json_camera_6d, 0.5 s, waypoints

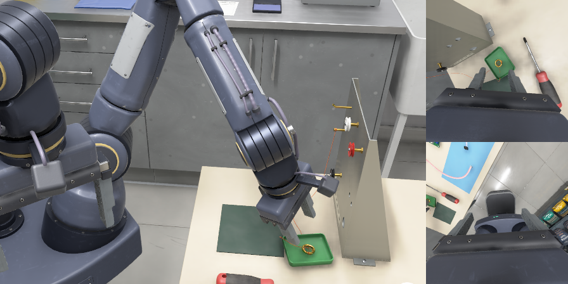R -176 104 543, -1 82 58, -84 31 -45, 110. L 159 150 883, 37 66 65, -55 72 -42, 51. Camera 717, 0 -82 -58
{"right": {"position": [-0.176, 0.104, 0.543], "rotation": [0.549, 0.487, -0.680, -0.836, 0.314, -0.450], "gripper": 0.110}, "left": {"position": [0.159, 0.150, 0.883], "rotation": [0.750, 0.206, -0.629, -0.551, 0.720, -0.422], "gripper": 0.051}}

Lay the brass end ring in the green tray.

{"right": {"position": [-0.176, 0.103, 0.543], "rotation": [0.549, 0.487, -0.680, -0.836, 0.314, -0.450], "gripper": 0.110}, "left": {"position": [0.139, 0.109, 0.848], "rotation": [0.754, 0.202, -0.625, -0.547, 0.720, -0.428], "gripper": 0.060}}
